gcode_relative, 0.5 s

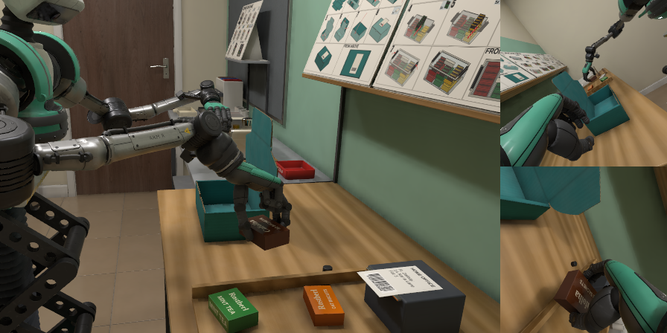R 525 -332 122, 13 -36 -93, 94 34 0, 51, tips 15 13 125, 24 79 125, 6 79 125, -10 43 56, -22 42 51. L 526 277 171, -2 -50 -87, -7 87 -49, 21, tips 15 -29 124, 21 -65 125, 4 -65 125, -13 -66 122, -28 -67 109. Base. Camera 313 -1041 459, 24 93 -28, 97 -24 3

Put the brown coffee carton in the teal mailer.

T1 G91 G1 X-18.9 Y124.8 Z-1.3 A0.1 B0.0 C-8.3 S35.9
